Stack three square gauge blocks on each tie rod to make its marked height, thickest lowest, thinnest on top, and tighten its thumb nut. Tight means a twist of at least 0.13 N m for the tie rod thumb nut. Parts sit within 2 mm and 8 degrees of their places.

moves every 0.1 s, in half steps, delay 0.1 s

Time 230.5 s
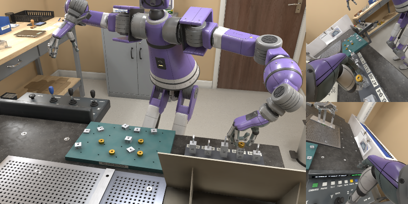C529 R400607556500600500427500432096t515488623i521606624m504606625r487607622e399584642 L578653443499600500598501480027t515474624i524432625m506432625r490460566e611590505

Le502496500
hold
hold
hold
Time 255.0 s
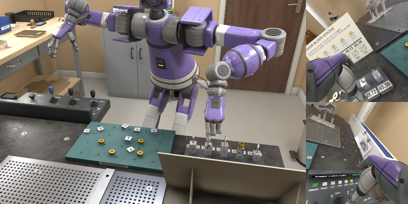C529 R400607556500600500427500432096t515488623i521606624m504606625r487607622e399584643 L549648450501600500518500598057t515503624i515405626m506456575r490460566e616586513

L440510517t500488488i500508491
L423512523500498500500t501488484i501510484
L412512527t501490487i501511483
L408514530500498500500t501489493i501510490
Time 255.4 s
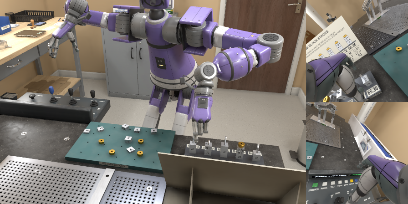C529 R400607556500600500427500432096t515488623i521606624m504606625r487607622e399584643 L534650454500600500517500598034t516487611i515419614m506456575r490460566e608591502

L404514531500498500500t500494499i500502500e424530432
L402514529500498500500t500498499i500502499m500500499r500500499
L402514529500498500500i500503499
L402516531t501498499i501505498
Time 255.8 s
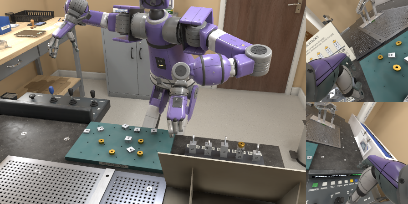C529 R400607556500600500427500432096t515488623i521606624m504606625r487607622e399584642 L513653461500600500516500599024t516479607i516424609m506456574r490460566e590599488

L402514531500498500500e396530455
L402514531t500497500i500503500r500500501e394526463
L400514532500498500500t500498500i500502500m500500501e392526472
L402514531500498500500t500501500i501503499m500501500r500500499e392526482
